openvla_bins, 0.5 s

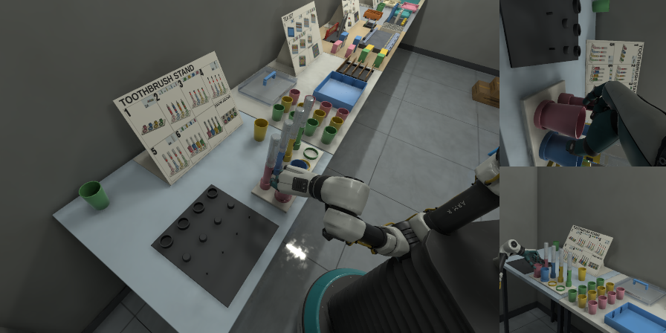R 112 47 701, 0 -9 100, -99 -13 -1, 47, tips 15 4 124, 15 89 126, 6 43 73, -10 41 63, -22 40 56. Base. Camera 643, 8 -65 -76

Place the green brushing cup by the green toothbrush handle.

88 117 96 128 128 128 126 128 128 128 128 128 128 128 128 128 128 127 129 128 128 130 128 128 128
